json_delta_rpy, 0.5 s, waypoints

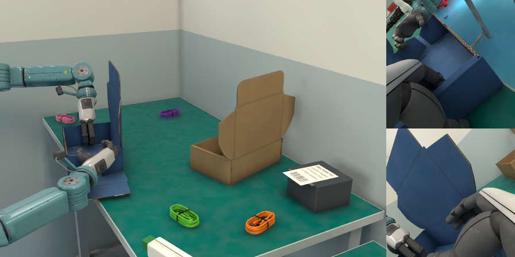R 544 153 879, -23 97 -5, 96 23 15, 53, tips 19 13 125, 21 81 125, 5 82 125. L 526 370 824, -1 4 -100, -11 99 4, 32, tips 15 -23 124, 21 -70 125, 4 -70 125. Base. Camera 551 -1036 1374, 22 91 -35, 97 -23 0

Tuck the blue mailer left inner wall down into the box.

{"right": {"position": {"x": 0.0, "y": -0.5, "z": -3.4}, "thumb": {"thumb_x": -4.2, "thumb_y": -0.9, "thumb_z": -0.2}, "index": {"index_x": 0.0, "index_y": 0.1, "index_z": 0.0}, "middle": {"middle_x": -0.5, "middle_y": -0.1, "middle_z": 0.0}}, "left": {"position": {"x": 0.7, "y": 2.6, "z": 73.7}, "rotation": {"roll": -5.0, "pitch": -0.6, "yaw": -1.4}, "thumb": {"thumb_x": -0.3, "thumb_y": 0.3, "thumb_z": 0.0}, "index": {"index_x": 0.0, "index_y": 0.0, "index_z": 0.4}, "middle": {"middle_x": 0.0, "middle_y": -0.2, "middle_z": 0.1}}}
